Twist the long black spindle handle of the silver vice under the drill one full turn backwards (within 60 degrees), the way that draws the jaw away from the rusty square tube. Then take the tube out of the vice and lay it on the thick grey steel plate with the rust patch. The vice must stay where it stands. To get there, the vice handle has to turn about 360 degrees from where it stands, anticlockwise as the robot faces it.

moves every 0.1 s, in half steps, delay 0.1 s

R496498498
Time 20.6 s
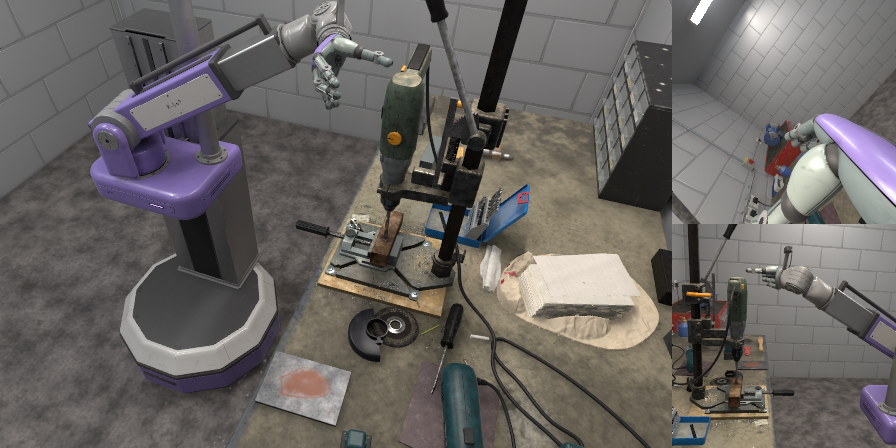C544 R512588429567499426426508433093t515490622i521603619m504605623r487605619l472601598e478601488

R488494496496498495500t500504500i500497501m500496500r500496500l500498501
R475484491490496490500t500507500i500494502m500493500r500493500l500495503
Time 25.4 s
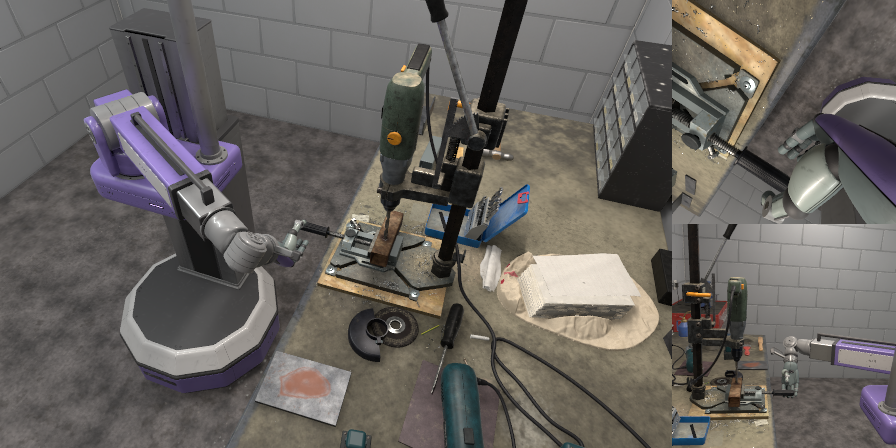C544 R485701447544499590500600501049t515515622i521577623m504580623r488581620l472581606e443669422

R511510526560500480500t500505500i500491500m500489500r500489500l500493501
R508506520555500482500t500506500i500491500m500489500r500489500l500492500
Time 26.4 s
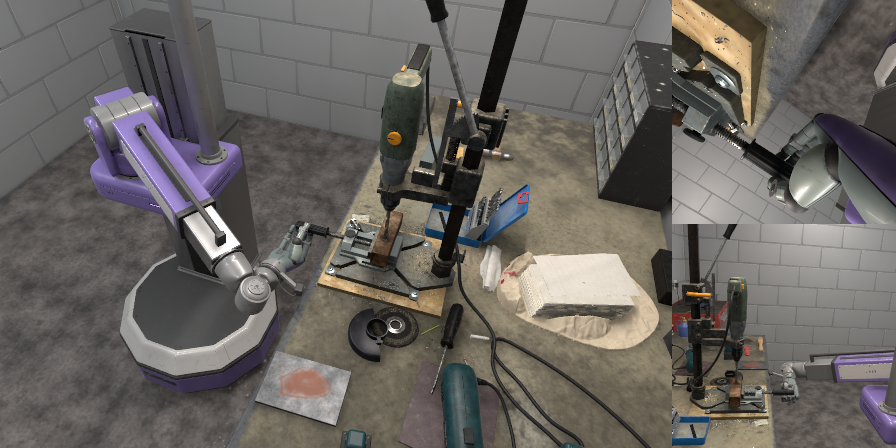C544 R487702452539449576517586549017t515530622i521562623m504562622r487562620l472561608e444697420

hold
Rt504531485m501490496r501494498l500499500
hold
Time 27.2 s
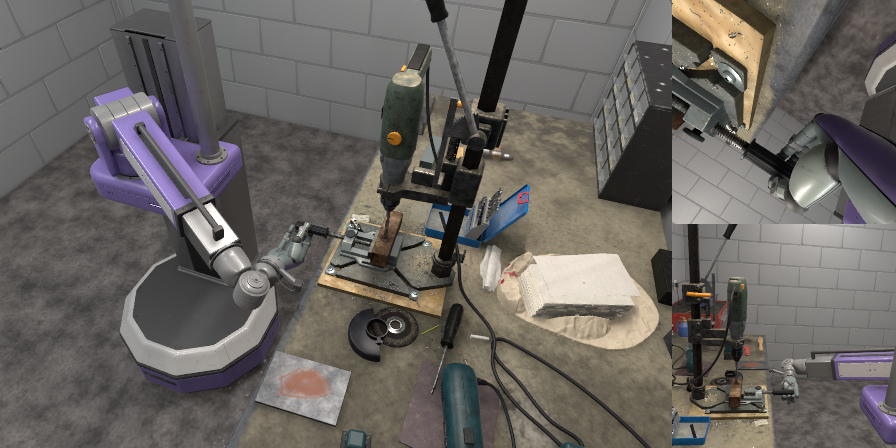C544 R487702452541459581514591539016t515531622i522561623m504561623r487561620l472558608e443691420

R497484501422500527500t501518494i499492498m501495498r501497499
R498482504416500530500t501516495
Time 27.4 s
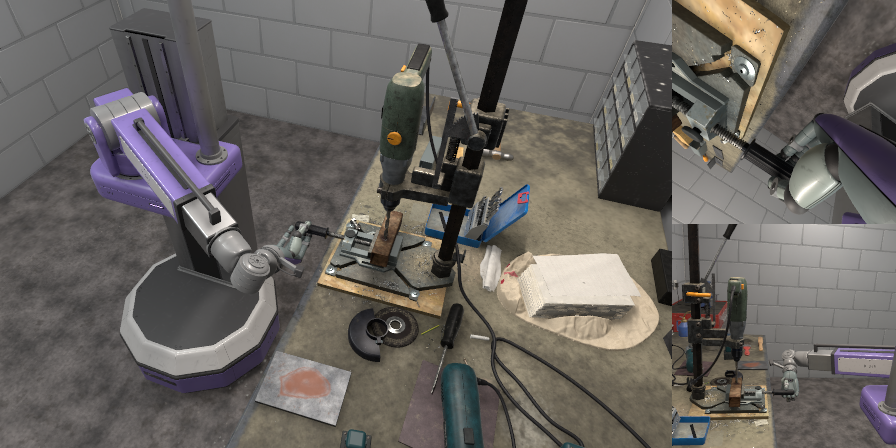C544 R487702452544483588506598517016t515530622i521561623m504561623r487561620l472558608e443679423

R500484504416500530500
R501484507416500530500t501517494i500491498m500494498
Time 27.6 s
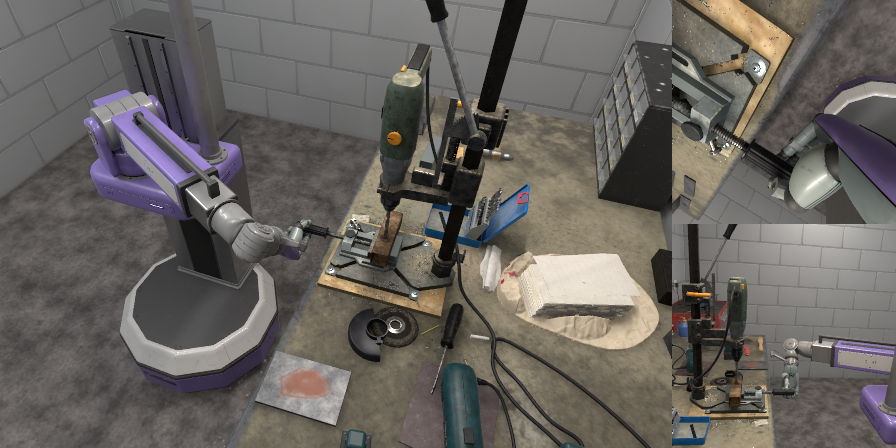C544 R487702452544515589495599486017t515530622i521562623m504562623r488562620l472558608e445666431

R502486510414500529500t502519493i500490497
R501486512414500529500t502521492i500489497m500493497r500495498
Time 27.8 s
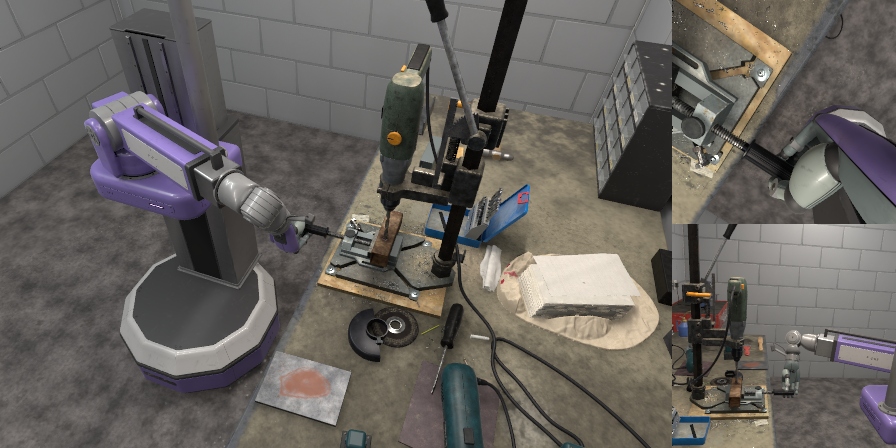C544 R487702452540546580484589457017t515530622i521562623m504562623r488562620l472558608e448656442

R502488513417500528500t502523491i499486496m500491497
R502490513417500528500t503528488i499483495m500490496r500494498
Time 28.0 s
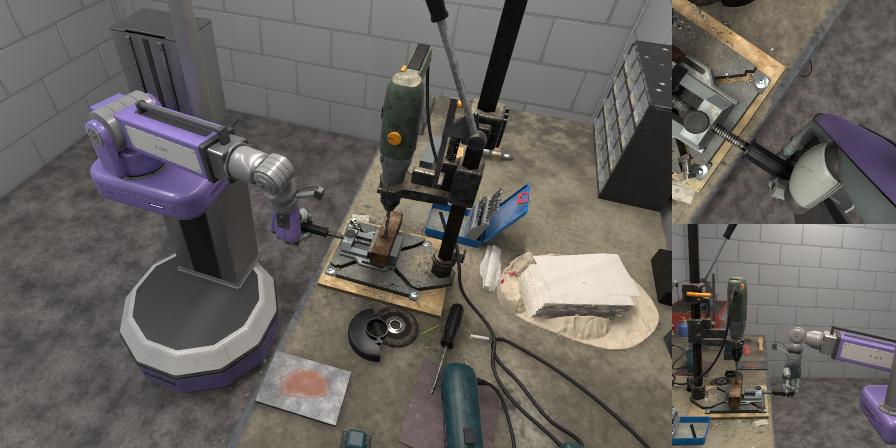C544 R487701452534572561476569432016t515531622i521562623m504562623r488562620l472558608e452650455

R502492513423500525500t503529487i499482495m500489496
R502494513433500523500t503530486l500499500
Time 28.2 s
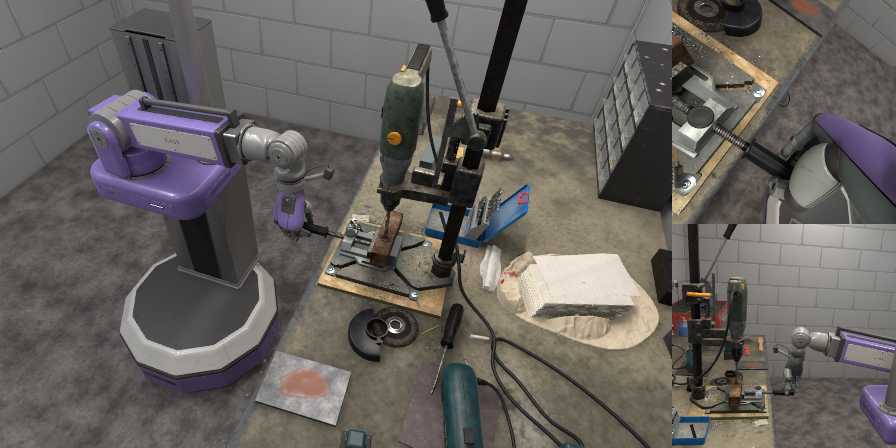C544 R487701452525590536470543415016t515531622i521562623m504562623r487562620l472558608e456648469

R502496510450500517500t503528488i499484495
R501496507468500510500t503525490i499487496m501492497r501496499
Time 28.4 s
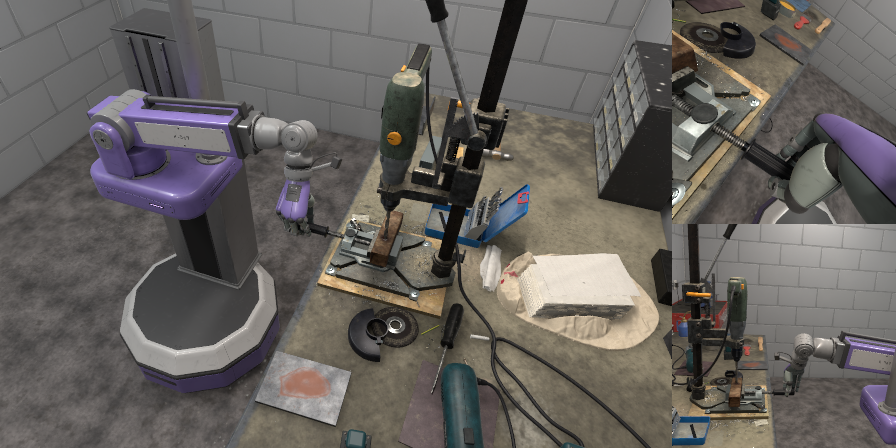C544 R487701452517598513468518407016t515530622i521561622m503561623r487561619l472558608e460651480

R500498504484500505500t502521492i499490497m501494497r501497499
Rt501517494i500492498m501495498
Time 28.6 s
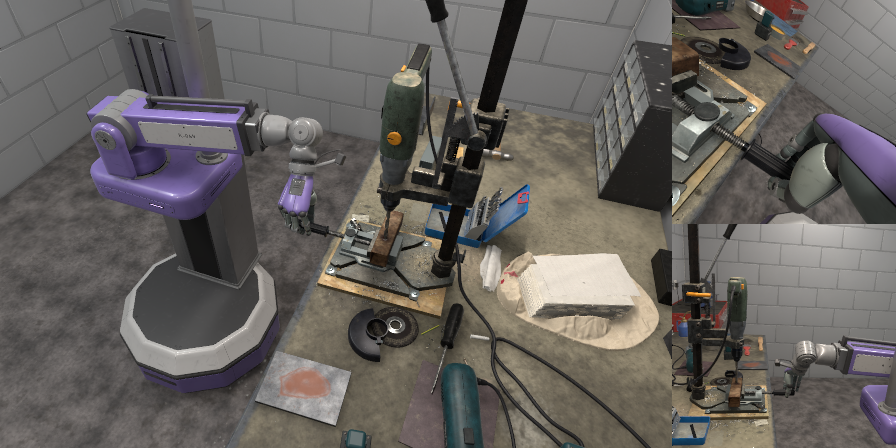C544 R487701453513599500468504406016t515530622i521561622m504561623r487561619l472558608e461653486

Rt501515495i500494498r500498499
Rt501513496m500496499
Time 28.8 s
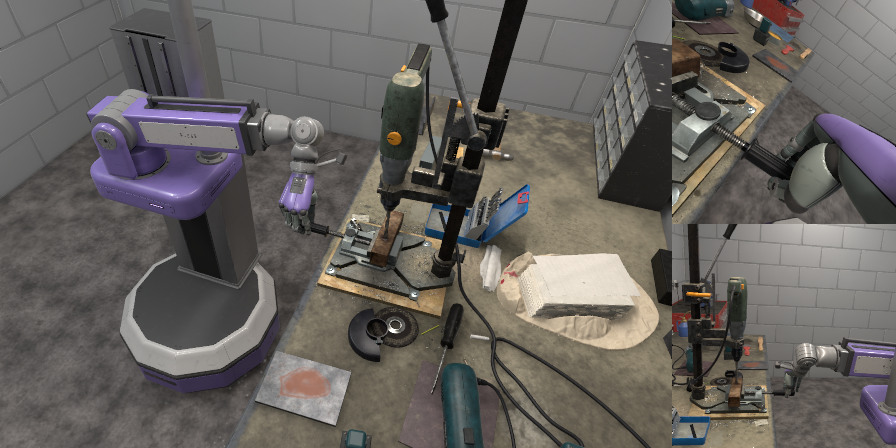C544 R487701453512599498467502405016t515530622i521561622m504561623r488561619l472557608e462654487

Rt500510497i500496499m500497499r500499500
Rt500504499i500498499m500499499
Rt500500499i500501500m500500499r501500500
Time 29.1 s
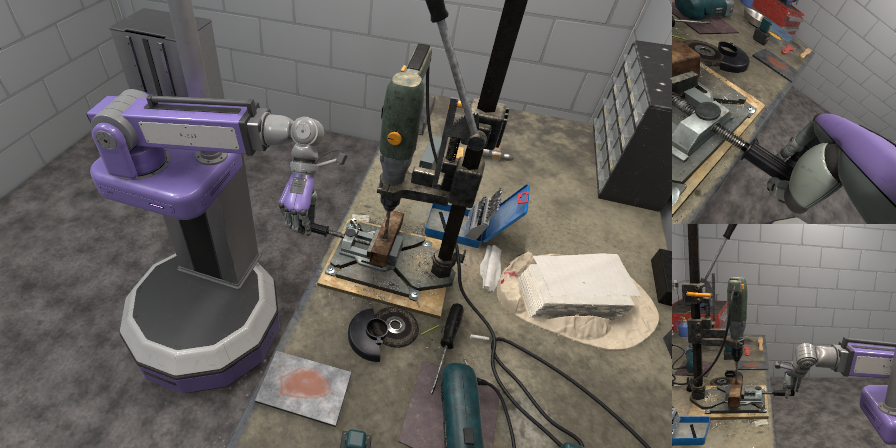C544 R487701453512599498467502405018t515529622i521562623m504561623r487562620l472557608e462654487

R498498499503500499500t500499500m500501500l500501500
R496498498505500498500r500501500l500502500
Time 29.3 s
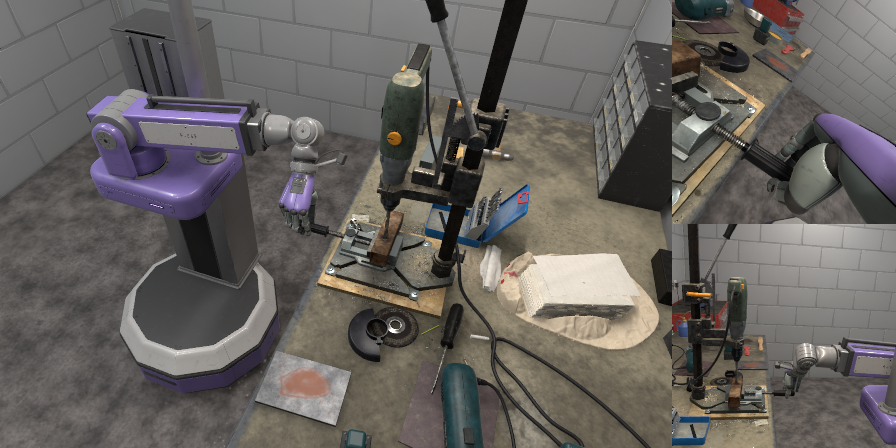C544 R487701453512599498467502405020t514528622i521563623m504562623r488562620l472557608e462654487

R497498496516500495500t501500500i500501500m500501500r500501500l500502500
R496498495528500490500t500498500i500503501m500503500r500503500l500504500
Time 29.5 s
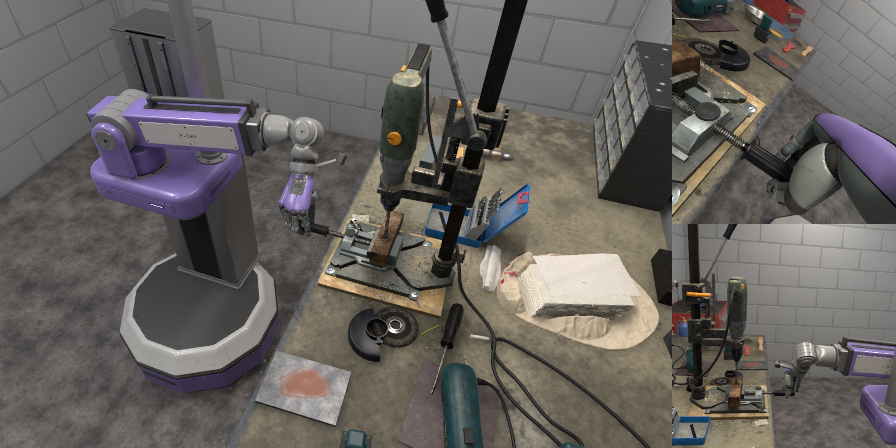C544 R487701453513599501468505406021t515527623i521563623m504563623r488562620l472559608e462653486

R495500493550500483500t500495499i500506500m500506500r500507500l501506500
R494502490569500478500t500493499i500509500m500509500r500508500l499513500
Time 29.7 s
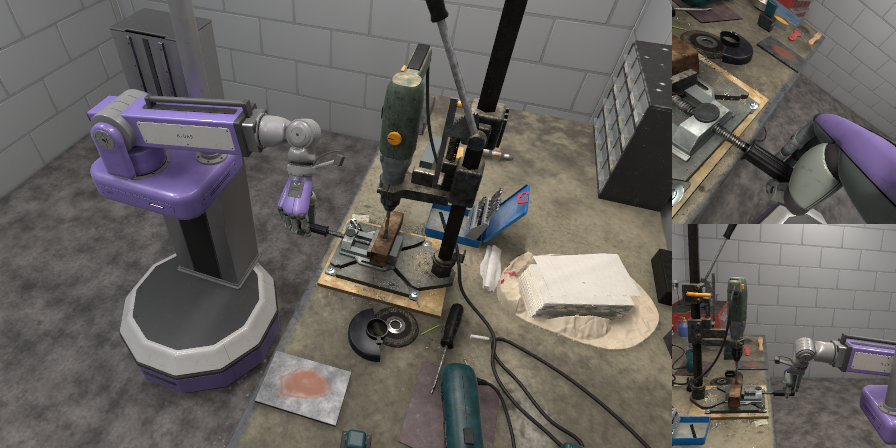C544 R487701453517598514468519407024t515526622i521565623m504565623r488564620l472561608e460651482

R493502487578500473500t500495500i500508500m500508500r499508500l499514500
R493504487583500472500t500498500i500506500l500510500
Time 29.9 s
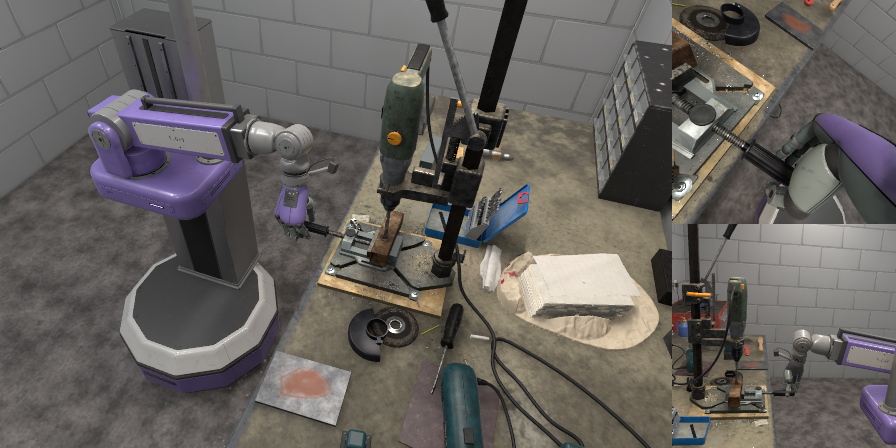C544 R487701453526589539471545416034t515522622i521571624m504571623r488570620l472569608e457649472

R495506488584500470500i500501499l501504500
R496508491586500471500t500501500
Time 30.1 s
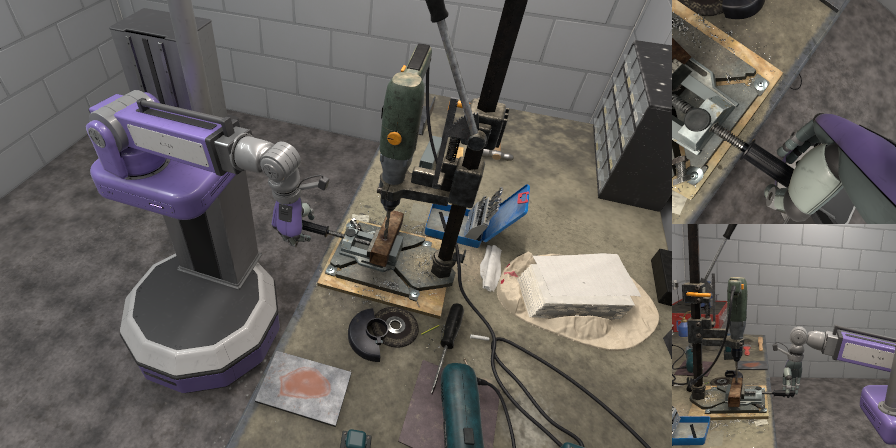C544 R487702453534570563477571434039t515520622i521574624m504573623r487573620l472576608e453649458

R495510493586500471500
R497510494586500471500
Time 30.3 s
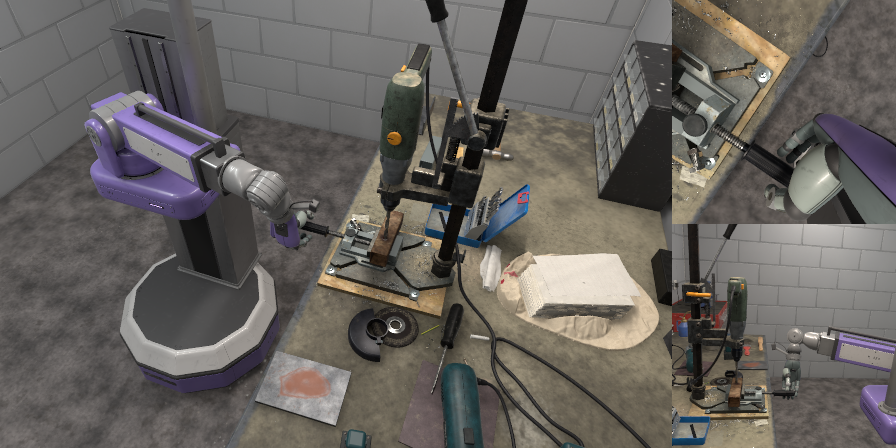C544 R487702453540544580485590459038t515521622i521573623m504574623r487574620l473576607e449654445

R496510495584500470500
R496512498584500470500
